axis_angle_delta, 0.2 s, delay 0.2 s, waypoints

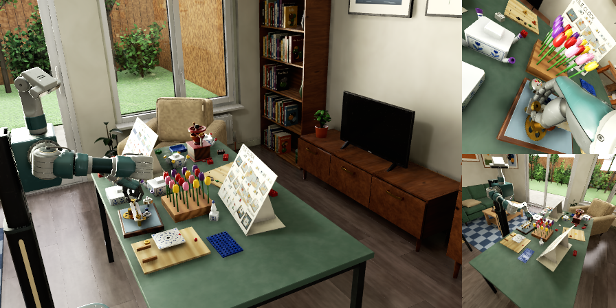R 395 87 843, -1 2 -100, 98 -20 -2, 21, tips 14 28 124, 24 64 125, 6 63 125, -9 40 57, -22 39 53. Base. Camera 90 -1713 1787, 39 84 -38, 90 -43 -4

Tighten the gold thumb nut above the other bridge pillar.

position: -0.1 -0.1 0.1; rotation: 0.01 -0.01 1.00 29.6; gripper: 2.1; thumb: 0.0 0.2 0.0; index: 0.0 0.0 0.0; middle: 0.0 0.0 0.0; ring: 0.0 0.1 0.0; little: 0.0 0.0 0.0
base: 0.0 -0.1 0.0
